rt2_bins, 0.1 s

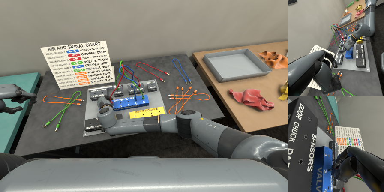R 467 213 87, 56 -25 -79, 53 84 11, 3, tips 17 36 123, 24 52 124, 6 59 125, -13 51 121. L 331 474 308, 0 1 -100, -76 65 1, 10, tips 17 -28 108, 26 -65 110, 6 -44 74, -13 -40 67. Base. Head 0 57. Camera 118 0 715, 54 0 -84, 0 -100 0

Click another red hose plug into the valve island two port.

0 128 128 128 128 128 128 255 128 128 128 128 128 128 128 128 128 128 129 128 128 128 128 128 128 128 228 128 128 128 128 128 128 128 128 128 128 128 128 128 128 128 128 128
